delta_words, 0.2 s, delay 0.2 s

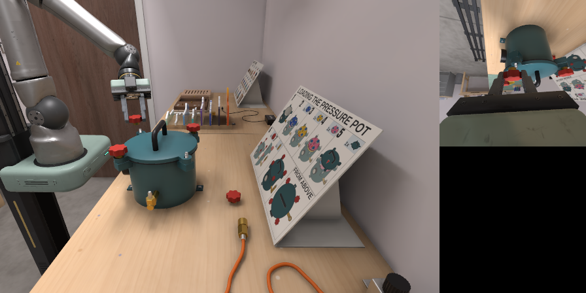R -250 210 656, 23 72 -65, 94 1 34, 37. Base. Camera 396, 0 42 91, 100 -1 0

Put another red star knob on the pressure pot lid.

R right 14 down 1 near 15 ccw 4 close 37
